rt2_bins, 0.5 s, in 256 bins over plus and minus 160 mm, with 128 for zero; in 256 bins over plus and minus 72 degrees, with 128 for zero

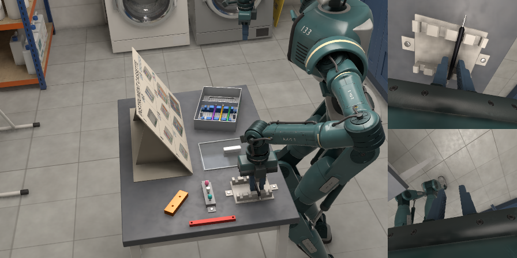R 293 -387 952, -1 0 -100, -14 -99 0, 26. L 291 411 845, 0 0 -100, -99 -17 0, 18. Base. Camera 385 1587 1968, 6 -79 -60, -100 -3 -5

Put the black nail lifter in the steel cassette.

0 128 128 128 128 128 128 194 128 128 128 128 128 128 255 128 128 128
